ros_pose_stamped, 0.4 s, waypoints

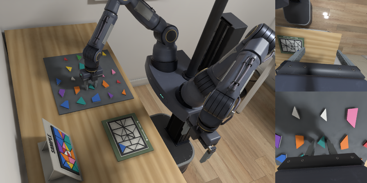R 502 -149 22, 0 0 -100, -99 -12 0, 39. L 330 461 272, 0 0 -100, 0 100 0, 110. Base. Camera 824 749 1000, -40 -57 -71, -89 42 16
right_pose: {position: {x: 0.5018, y: -0.1494, z: 0.0222}, orientation: {x: 0.750, y: -0.662, z: -0.001, w: 0.002}}
right_gripper: {position: 0.0390}
left_pose: {position: {x: 0.3297, y: 0.4611, z: 0.2724}, orientation: {x: 0.000, y: -1.000, z: 0.000, w: 0.001}}
left_gripper: {position: 0.1100}
base: {forward: 0.0000, left: 0.0000, turn_left: 0.000}

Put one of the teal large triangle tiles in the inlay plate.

right_pose: {position: {x: 0.5018, y: -0.1494, z: 0.0222}, orientation: {x: 0.747, y: -0.665, z: -0.001, w: 0.001}}
right_gripper: {position: 0.0150}
left_pose: {position: {x: 0.3299, y: 0.4614, z: 0.2722}, orientation: {x: 0.000, y: -1.000, z: 0.000, w: 0.000}}
base: {forward: -0.0001, left: 0.0001, turn_left: 0.001}
